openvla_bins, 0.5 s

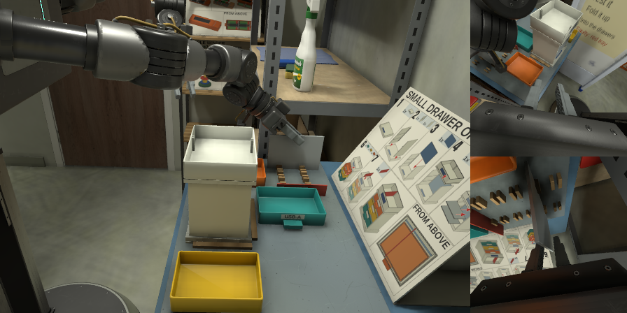R 169 -50 920, 74 59 31, 0 -47 89, 20. L -130 -165 888, 25 92 -30, -93 14 -35, 29. Base. Camera 1332, 4 -89 -46

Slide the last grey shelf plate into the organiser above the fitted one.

128 128 128 128 128 128 0 128 128 128 128 128 128 67 128 128 128
